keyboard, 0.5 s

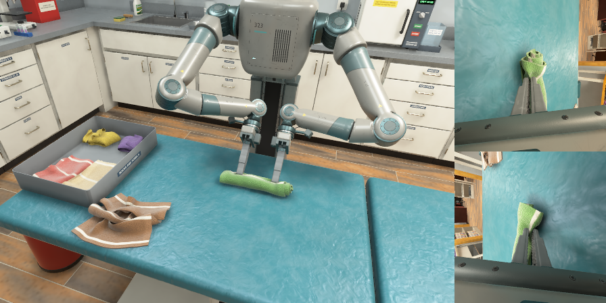R 67 692 889, -23 68 -70, 21 73 65, 9. L 195 691 844, -23 68 -69, -21 -73 -65, 5. Base. Camera 724, 1 56 83, 100 -3 0

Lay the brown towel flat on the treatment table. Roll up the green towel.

R> r1 w1 i1 z21 L> d1 w1 i1 z19
